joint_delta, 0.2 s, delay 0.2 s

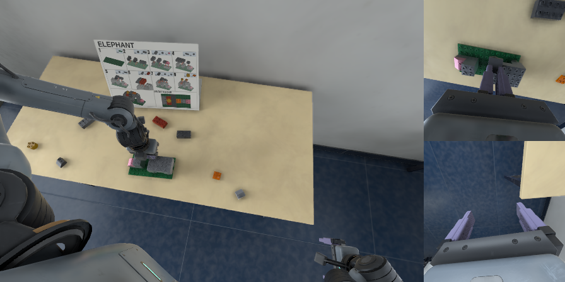R joints -15 5 7 122 20 -109 32, 330 -328 136, 0 1 -100, 84 54 0, 94. L joints 64 79 -110 123 -52 -27 -23, 249 372 99, 0 0 -100, 52 -86 0, 12. Torso joints 515. Base. Camera 205 34 862, 29 22 -93, 60 -80 0

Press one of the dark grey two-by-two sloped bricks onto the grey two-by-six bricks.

R500501500502500498501500 L509537511514487509467500
